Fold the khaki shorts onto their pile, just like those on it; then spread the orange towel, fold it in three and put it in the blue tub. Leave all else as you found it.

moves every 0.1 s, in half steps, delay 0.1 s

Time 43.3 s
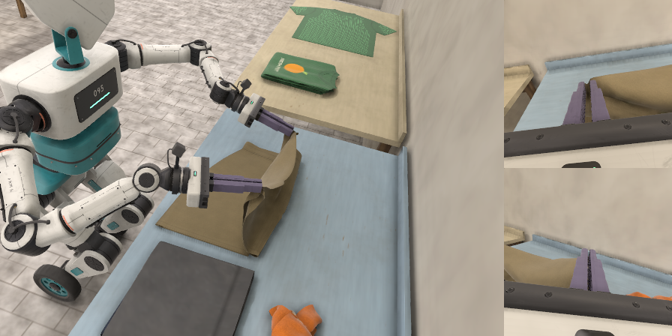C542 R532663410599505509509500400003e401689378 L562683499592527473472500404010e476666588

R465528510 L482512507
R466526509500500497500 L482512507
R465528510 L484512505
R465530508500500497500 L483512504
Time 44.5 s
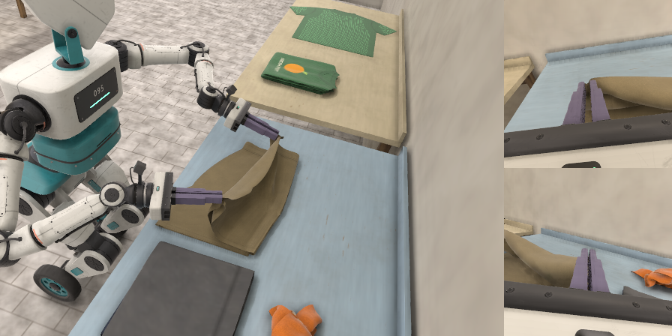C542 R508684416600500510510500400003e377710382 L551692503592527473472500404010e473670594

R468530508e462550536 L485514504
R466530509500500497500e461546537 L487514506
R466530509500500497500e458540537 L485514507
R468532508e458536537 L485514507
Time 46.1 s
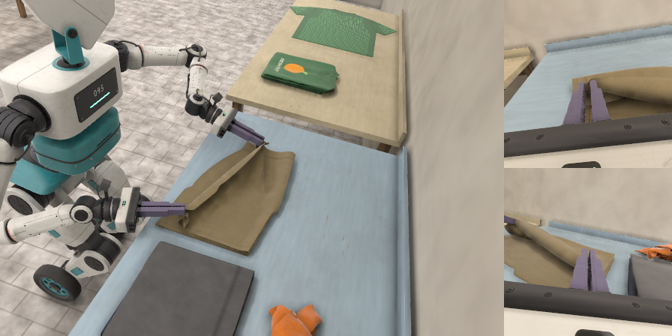C542 R486704422599496510510500400003e347728404 L542702506592528472471500404011e470675599

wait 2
R494502499 L498500501
R488504502500500500500 L495500504
R481506505 L491502505
R477508506500500497500 L489504506
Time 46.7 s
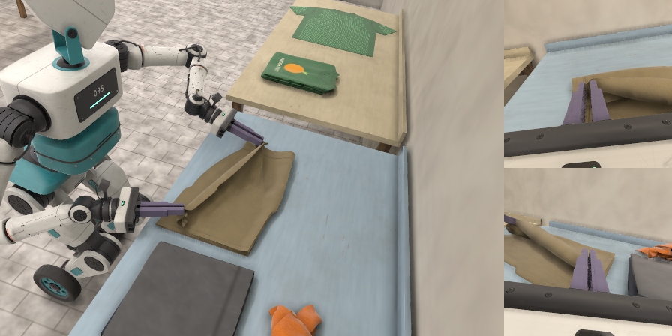C542 R483704423599496510510500400003e345727405 L540702506592528472471500404011e469676599

R475508505 L488504507
R475508505500500497500 L488502507e498494507
R474508506 L489502509
R474508506 L489504509
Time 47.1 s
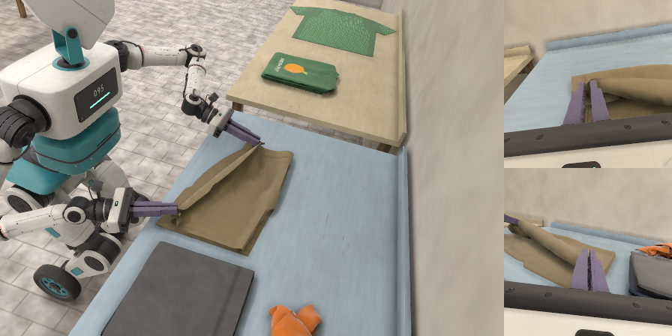C542 R479706424599494510510500400003e338726408 L538703507592527472471500404011e469675600

R480506504500500497500 L491504508
R486506501 L495502507
R492504499 L499500506
hold
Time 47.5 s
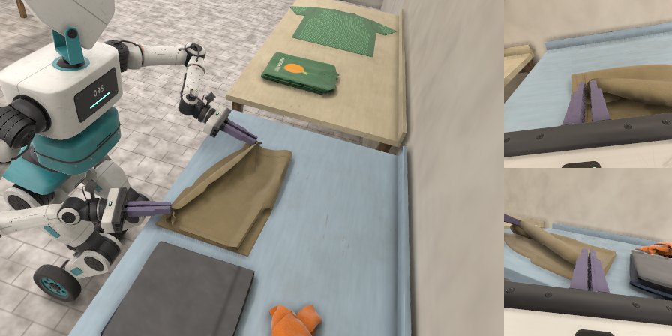C542 R475707425599493510510500401003e334726410 L535703508592528472471500404011e468676601

hold
R499500498498502501540 L504500505500498500535
R499500498498502501540
R499502498500500500540
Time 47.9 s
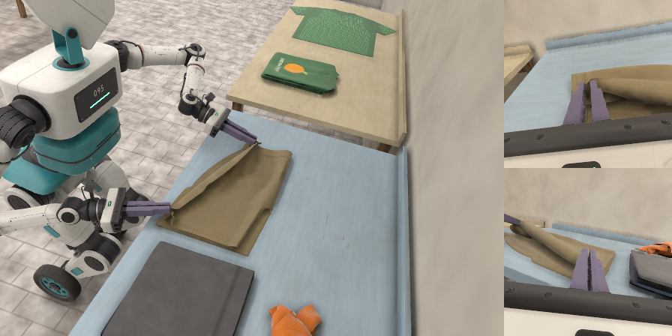C542 R475707425599493510510500400005e334726411 L535703508592528472471500404010e468676601

R499502498500500500540
R500500500500500500529 L502498499
hold
R500500500 L499500498
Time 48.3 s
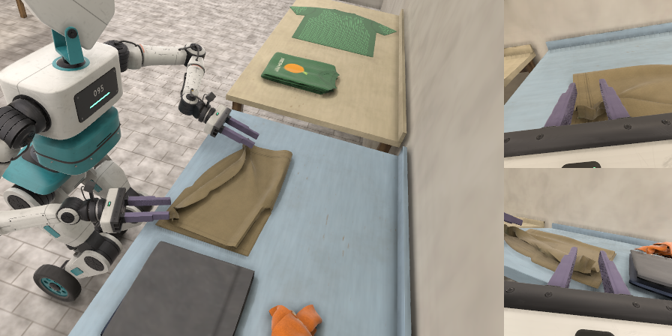C542 R475707425599493510510500400045e334726411 L536703509592528473472500404046e468676601

hold
hold
hold
hold
R486500499500500503500 L490498503
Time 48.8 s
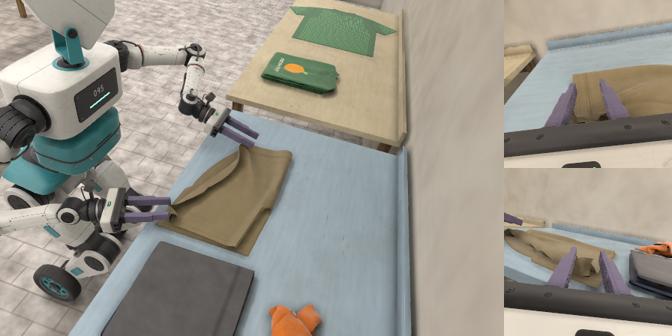C542 R474707425599493510510500400045e334726411 L536703508592528473472500404046e468676601

R470498498 L478496508501500502500
R458494498500500503500 L469490512503500503500
R451492496500500503500 L463484515501500504500
R456488497500500503500 L466478515501500504500
